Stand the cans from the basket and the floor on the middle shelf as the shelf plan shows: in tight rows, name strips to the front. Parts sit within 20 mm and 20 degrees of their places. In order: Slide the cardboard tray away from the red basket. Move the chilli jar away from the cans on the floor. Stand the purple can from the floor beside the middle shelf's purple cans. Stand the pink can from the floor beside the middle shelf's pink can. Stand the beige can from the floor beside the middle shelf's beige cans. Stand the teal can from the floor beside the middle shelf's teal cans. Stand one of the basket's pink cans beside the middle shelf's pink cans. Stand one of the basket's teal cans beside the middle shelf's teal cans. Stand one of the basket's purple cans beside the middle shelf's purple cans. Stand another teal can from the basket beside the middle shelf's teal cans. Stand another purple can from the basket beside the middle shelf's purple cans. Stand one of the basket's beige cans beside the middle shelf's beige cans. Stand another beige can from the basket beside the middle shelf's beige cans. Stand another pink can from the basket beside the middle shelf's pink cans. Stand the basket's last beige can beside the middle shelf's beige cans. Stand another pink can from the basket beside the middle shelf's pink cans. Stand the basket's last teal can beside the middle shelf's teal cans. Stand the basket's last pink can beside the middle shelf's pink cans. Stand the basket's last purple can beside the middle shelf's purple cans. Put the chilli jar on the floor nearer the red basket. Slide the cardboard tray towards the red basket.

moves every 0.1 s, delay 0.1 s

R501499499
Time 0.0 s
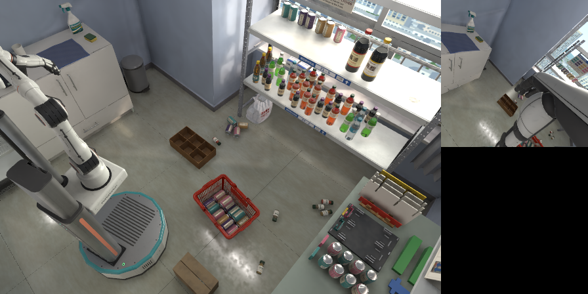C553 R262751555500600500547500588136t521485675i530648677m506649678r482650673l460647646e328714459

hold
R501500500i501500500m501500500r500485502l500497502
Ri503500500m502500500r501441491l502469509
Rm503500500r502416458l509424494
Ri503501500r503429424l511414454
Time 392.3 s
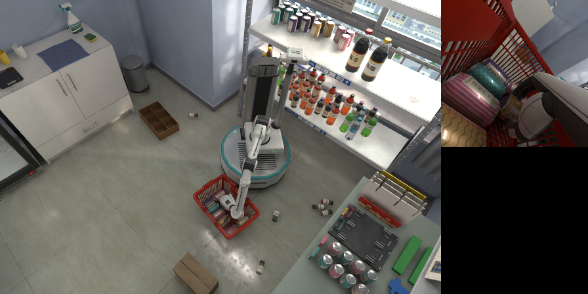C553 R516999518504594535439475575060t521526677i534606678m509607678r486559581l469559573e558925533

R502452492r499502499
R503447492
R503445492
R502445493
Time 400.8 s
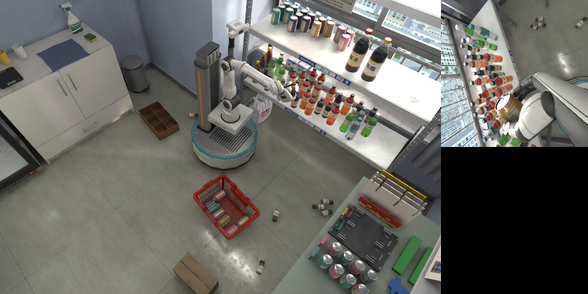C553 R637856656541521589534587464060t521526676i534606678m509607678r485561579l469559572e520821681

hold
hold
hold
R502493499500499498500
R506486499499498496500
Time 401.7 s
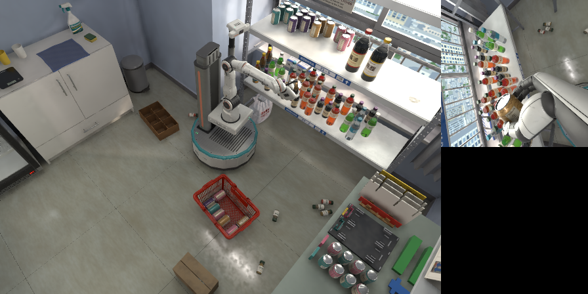C553 R642846654538520590544582463060t521526676i534606678m509607678r485561579l469559572e523821678

R508468497498497490500
R508467496499497489500
R507467496499496490500
R506467497498496490500
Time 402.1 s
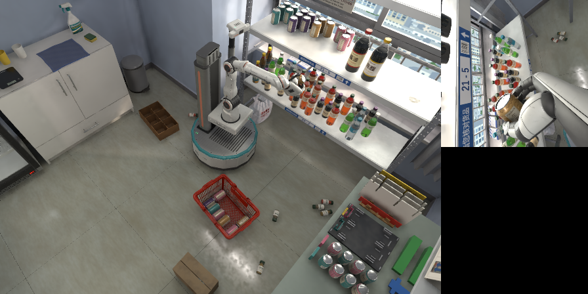C553 R646832653535518592558573464060t522526676i534606678m509607678r485561579l469559572e527821674

R504467498498496489500
R504467498498497489500
R503468497498497490500
R502468498498496489500
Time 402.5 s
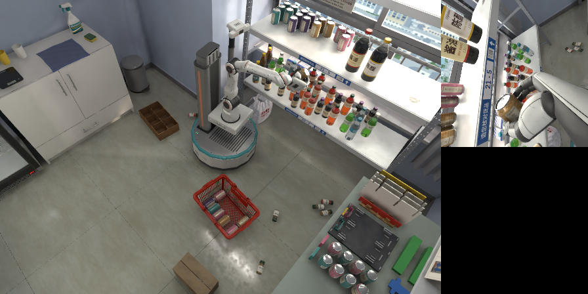C553 R648818652532517593570561465060t522526676i534606678m509607678r485561579l469559572e530821671

R501469499498496489500
R500469499498496489500
R499470500497496490500
R499472500497496490500t503532493i498483497
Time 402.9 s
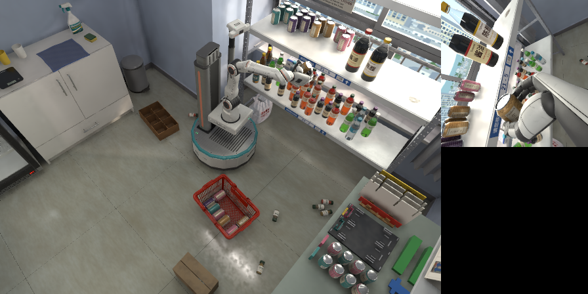C553 R649805652528517594581548467060t522526676i534606678m509607678r485561579l469559572e533821668

R499472501497496490500
R499474501498497490500
R498474503498496490500
R498476504497496491500
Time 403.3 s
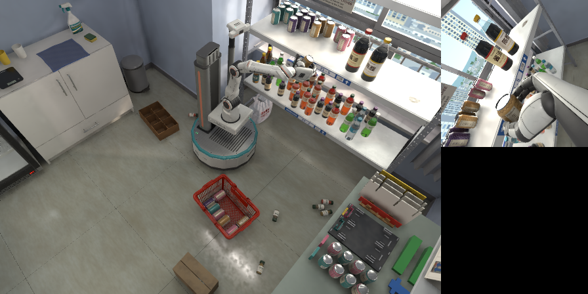C553 R648793652525519595590533470060t521526676i533606678m509607678r485561579l469559572e536821665

R498478504497497491500
R499478505497497491500
R500480505497497492500
R501482506497496492500
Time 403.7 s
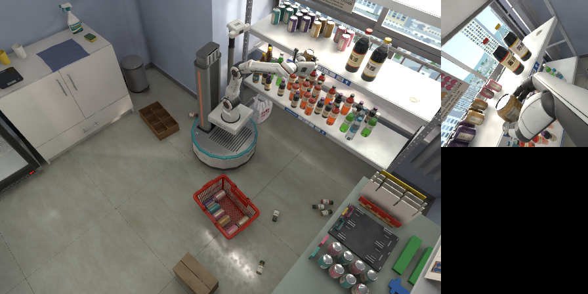C553 R648784654522522595595519474060t521526676i533606678m509607678r485561579l469559572e539822662

R502483508498497493500
R503485509498497493500
R504487510498498494500
R508489511499498495500
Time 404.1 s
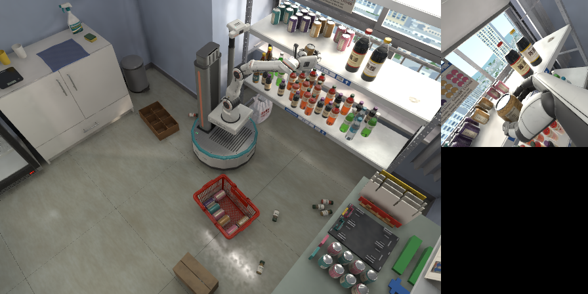C553 R650778658519525595597508478060t521526676i533606678m509607678r485561579l469559572e543823660

R510491514499498496500
R513494515499499497500
R516496518500500498500
R520498522500500498500
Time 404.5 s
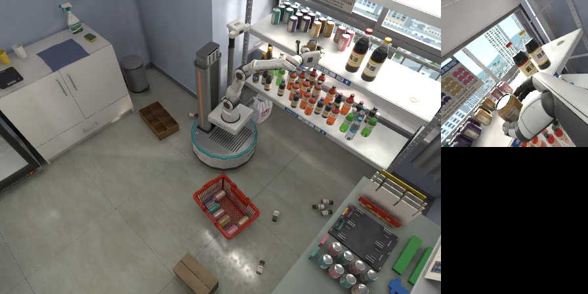C553 R655775664517527595598503481060t521526676i533606678m509607678r485561579l469559572e546824659

R525500527
R528502529
R530503531
R529503531
